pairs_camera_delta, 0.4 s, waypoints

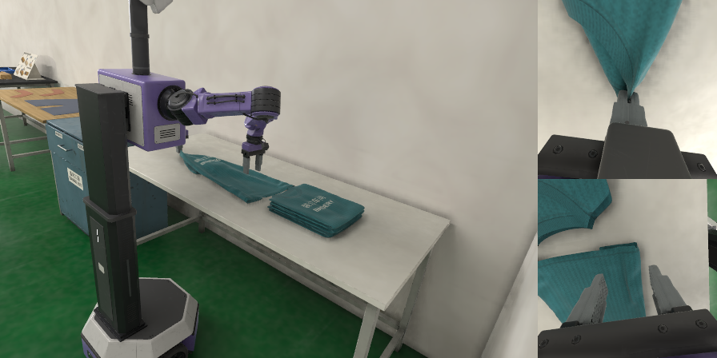R -73 -42 1495, -9 92 39, -73 21 -66, 57. L -520 -165 2003, -9 92 38, -74 19 -64, 3. Base. Camera 696, 9 -92 -38

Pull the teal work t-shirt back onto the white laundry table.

R: position x=-6 y=+95 z=+66 rotation rx=-0.3 ry=+0.9 rz=+0.4 | L: position x=+0 y=-1 z=+0 rotation rx=-0.1 ry=+0.1 rz=+0.1 grip=-3 | base forward=+0 left=+0 turn_left=+0.0
